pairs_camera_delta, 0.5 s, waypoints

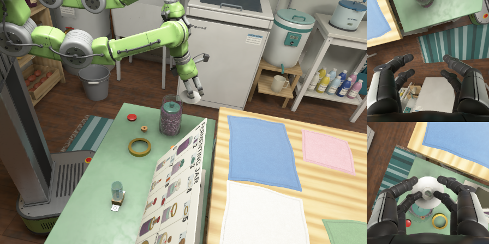R 44 -121 1005, 30 64 71, 24 67 -70, 38, tips 18 -27 147, 18 27 147, -18 20 147, -18 -21 146. L -28 -363 1115, 13 78 62, -91 -16 39, 60, tips 18 38 147, 18 -37 146, -18 -37 146, -18 37 146. Base. Camera 802, 11 -74 -66

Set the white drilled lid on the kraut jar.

R: position x=-67 y=-1 z=+12 rotation rx=+0.0 ry=-0.1 rz=+0.1 grip=+1 thumb thumb_x=+0 thumb_y=+0 thumb_z=+0 index index_x=+0 index_y=+0 index_z=+0 middle middle_x=+0 middle_y=-11 middle_z=-4 ring ring_x=+0 ring_y=+11 ring_z=-3 | L: position x=-1 y=-1 z=+0 grip=+1 index index_x=+0 index_y=+0 index_z=+0 middle middle_x=+0 middle_y=+0 middle_z=+0 ring ring_x=+0 ring_y=+0 ring_z=+0 | base forward=+0 left=+0 turn_left=+0.0
